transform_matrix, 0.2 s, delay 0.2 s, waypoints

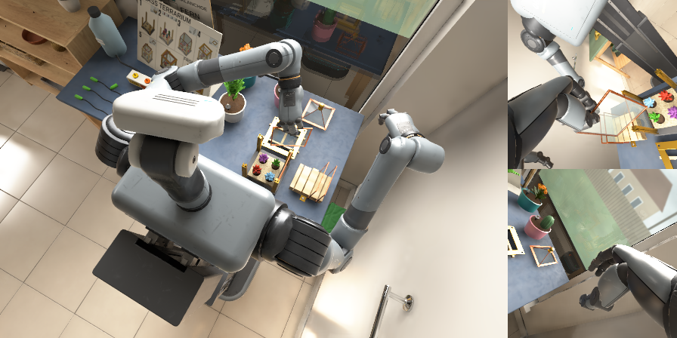R 543 -341 1174, 33 -8 -94, 80 54 24, 51, tips 17 13 123, 27 80 124, 6 80 124, -13 40 66. L 411 -77 1172, 3 -37 -93, 93 35 -11, 0, tips 16 -38 123, 24 -51 125, 6 -51 124, -14 -42 56. Base. Camera -15 -147 1924, 31 14 -94, 47 -88 3
right matrix: -0.493 0.804 0.333 0.543 0.836 0.543 -0.075 -0.341 -0.241 0.241 -0.940 1.174; gripper: 0.051; thumb: 0.017 0.013 0.123; index: 0.027 0.080 0.124; middle: 0.006 0.080 0.124; ring: -0.013 0.040 0.066
left matrix: -0.365 0.930 0.034 0.411 0.860 0.351 -0.371 -0.077 -0.357 -0.106 -0.928 1.172; gripper: 0.000; thumb: 0.016 -0.038 0.123; index: 0.024 -0.051 0.125; middle: 0.006 -0.051 0.124; ring: -0.014 -0.042 0.056
base: 0.000 0.000 0.000

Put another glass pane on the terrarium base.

right matrix: -0.494 0.803 0.334 0.543 0.835 0.545 -0.076 -0.341 -0.243 0.241 -0.940 1.174; index: 0.026 0.080 0.124
left matrix: -0.109 0.991 -0.082 0.417 0.930 0.073 -0.360 -0.046 -0.350 -0.116 -0.929 1.168; thumb: 0.020 -0.064 0.112; index: 0.023 -0.036 0.118; middle: 0.006 -0.038 0.117; ring: -0.013 -0.041 0.057
base: 0.000 0.000 -0.001
